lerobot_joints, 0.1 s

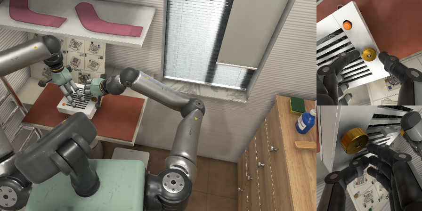R joints 84 19 -63 106 -68 -24 67, 574 133 126, 47 64 -61, -31 76 57, 0, tips 0 -8 144, 23 5 147, 0 6 148, -23 1 146. L joints 140 29 -131 94 -75 41 10, 550 237 125, 1 0 -100, 70 71 0, 31, tips 0 25 145, 23 -103 129, 0 -24 147, -23 -103 129. Torso joints 565. Base. Camera -184 -181 944, 63 -1 -77, 2 -100 2
{"right_j1.pos": 84.0, "right_j2.pos": 19.5, "right_j3.pos": -63.1, "right_j4.pos": 106.5, "right_j5.pos": -67.6, "right_j6.pos": -23.7, "right_j7.pos": 67.2, "right_grip.pos": 0, "right_thumb_x.pos": 0.0, "right_thumb_y.pos": -8.4, "right_thumb_z.pos": 144.1, "right_index_x.pos": 23.0, "right_index_y.pos": 5.4, "right_index_z.pos": 147.3, "right_middle_x.pos": 0.0, "right_middle_y.pos": 5.9, "right_middle_z.pos": 147.6, "right_ring_x.pos": -23.0, "right_ring_y.pos": 1.1, "right_ring_z.pos": 145.8, "left_j1.pos": 140.3, "left_j2.pos": 29.3, "left_j3.pos": -131.5, "left_j4.pos": 93.9, "left_j5.pos": -75.1, "left_j6.pos": 40.9, "left_j7.pos": 9.8, "left_grip.pos": 25, "left_thumb_x.pos": 0.0, "left_thumb_y.pos": 25.2, "left_thumb_z.pos": 144.5, "left_index_x.pos": 23.0, "left_index_y.pos": -102.7, "left_index_z.pos": 128.9, "left_middle_x.pos": 0.0, "left_middle_y.pos": -23.9, "left_middle_z.pos": 146.6, "left_ring_x.pos": -23.0, "left_ring_y.pos": -102.7, "left_ring_z.pos": 129.0, "t1.pos": 565.4, "forward.pos": 0.0, "left.pos": 0.0, "turn_left.pos": 0.0}

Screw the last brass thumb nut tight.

{"right_j1.pos": 83.9, "right_j2.pos": 19.3, "right_j3.pos": -63.6, "right_j4.pos": 106.3, "right_j5.pos": -67.6, "right_j6.pos": -24.1, "right_j7.pos": 66.8, "right_grip.pos": 0, "right_thumb_x.pos": 0.0, "right_thumb_y.pos": -5.9, "right_thumb_z.pos": 143.4, "right_index_x.pos": 23.0, "right_index_y.pos": 1.9, "right_index_z.pos": 145.6, "right_middle_x.pos": 0.0, "right_middle_y.pos": 2.6, "right_middle_z.pos": 146.6, "right_ring_x.pos": -23.0, "right_ring_y.pos": 1.9, "right_ring_z.pos": 145.6, "left_j1.pos": 140.2, "left_j2.pos": 29.0, "left_j3.pos": -131.6, "left_j4.pos": 93.5, "left_j5.pos": -75.2, "left_j6.pos": 41.1, "left_j7.pos": 9.3, "left_grip.pos": 25, "left_thumb_x.pos": 0.0, "left_thumb_y.pos": 25.2, "left_thumb_z.pos": 144.5, "left_index_x.pos": 23.0, "left_index_y.pos": -102.6, "left_index_z.pos": 129.3, "left_middle_x.pos": 0.0, "left_middle_y.pos": -22.8, "left_middle_z.pos": 146.6, "left_ring_x.pos": -23.0, "left_ring_y.pos": -102.1, "left_ring_z.pos": 129.7, "t1.pos": 565.1, "forward.pos": 0.1, "left.pos": 0.0, "turn_left.pos": 0.0}
